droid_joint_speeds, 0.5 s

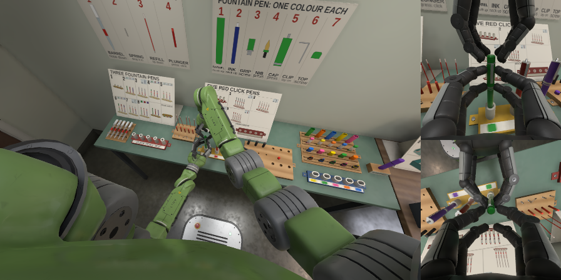R joints -36 40 9 51 136 125 94, 542 132 149, 0 0 -100, 20 98 0, 19, tips 18 -17 147, 18 18 147, -18 12 145, -18 -12 145. L joints -7 -16 -5 88 -10 27 86, 518 137 102, 99 -15 -2, -15 -99 0, 10, tips 18 13 146, 18 -14 146, -18 -13 146, -18 12 146. Torso joints 806. Base. Camera 100 16 840, 51 11 -86, 22 -98 0

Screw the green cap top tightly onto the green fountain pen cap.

[-0.06, -0.01, 0.13, -0.17, 0.06, -0.09, -1.88, 0.83, 0.000, 0.000, 0.000, 0.000, -0.003, 0.001, 0.000, 0.005, 0.002, 0.000, -0.005, 0.002, 0.00, 0.00, 0.00, 0.00, 0.00, 0.00, 0.00, 1.00, 0.000, 0.000, 0.000, 0.000, 0.000, 0.000, 0.000, 0.000, 0.000, 0.000, 0.000, 0.000, 0.000, 0.000, 0.000, 0.000]
